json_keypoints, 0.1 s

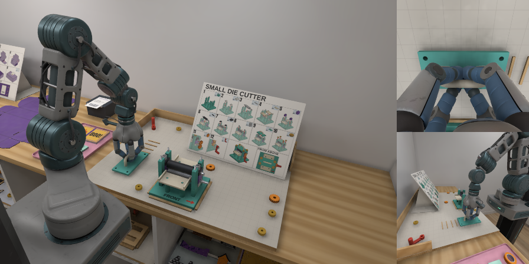R 423 107 51, 0 0 -100, 74 -68 0, 0, tips 0 -9 158, 9 0 158, 0 10 157, -9 0 158. Base. Camera -269 -471 711, 78 33 -52, 42 -91 5
{"arm": {"points": [423.1, 106.6, 170.7, 415.7, 113.7, 50.8, 430.4, 100.2, 50.7], "thumb": [0.0, -9.1, 157.9], "index": [9.4, 0.0, 157.8], "middle": [0.0, 9.7, 157.4], "ring": [-9.2, 0.0, 158.3]}, "base": [0.0, 0.0, 0.000]}

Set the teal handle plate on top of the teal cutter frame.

{"arm": {"points": [423.1, 106.7, 189.5, 415.6, 113.8, 69.6, 430.4, 100.3, 69.5], "thumb": [0.0, 10.8, 146.0], "index": [-18.4, 0.0, 138.8], "middle": [0.0, -15.4, 139.9], "ring": [19.3, 0.0, 138.8]}}
